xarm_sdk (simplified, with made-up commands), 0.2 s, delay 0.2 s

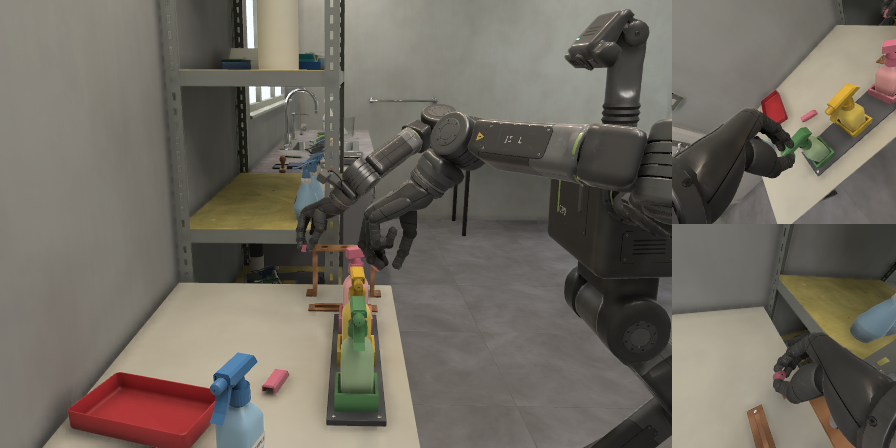R 631 -221 152, 26 25 -93, 71 -70 1, 7, tips 15 34 124, 24 56 126, 6 56 125, -10 43 56, -22 42 51. L 456 242 273, -1 1 -100, -98 20 1, 9, tips 15 -35 125, 24 -56 126, 6 -60 125, -10 -41 66, -21 -39 59. Base. Camera 514 1098 564, 3 -96 -26, -100 -3 0
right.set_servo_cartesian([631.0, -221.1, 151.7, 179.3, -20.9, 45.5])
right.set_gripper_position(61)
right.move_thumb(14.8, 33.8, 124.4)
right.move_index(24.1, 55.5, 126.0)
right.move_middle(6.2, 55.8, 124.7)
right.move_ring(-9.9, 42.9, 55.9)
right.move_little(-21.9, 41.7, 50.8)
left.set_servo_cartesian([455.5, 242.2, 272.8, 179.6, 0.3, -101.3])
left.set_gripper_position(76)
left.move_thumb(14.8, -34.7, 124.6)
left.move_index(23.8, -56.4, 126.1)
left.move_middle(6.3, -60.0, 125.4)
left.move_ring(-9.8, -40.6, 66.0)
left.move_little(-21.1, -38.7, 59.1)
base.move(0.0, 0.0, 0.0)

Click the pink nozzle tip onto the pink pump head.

right.set_servo_cartesian([543.7, -172.5, 175.6, 179.4, -53.0, 35.5])
right.set_gripper_position(0)
right.move_thumb(16.9, 53.8, 117.4)
right.move_index(21.9, 43.9, 121.4)
right.move_middle(5.7, 47.8, 120.9)
right.move_ring(-10.0, 43.2, 55.8)
right.move_little(-21.4, 41.5, 51.0)
left.set_servo_cartesian([483.3, 148.0, 253.7, 179.8, 0.0, -119.4])
left.set_gripper_position(0)
left.move_thumb(14.9, -42.6, 124.7)
left.move_index(23.6, -50.5, 125.1)
left.move_middle(6.3, -51.9, 125.4)
left.move_ring(-9.8, -40.5, 65.8)
left.move_little(-20.7, -38.8, 58.9)
base.move(0.0, 0.1, 0.0)
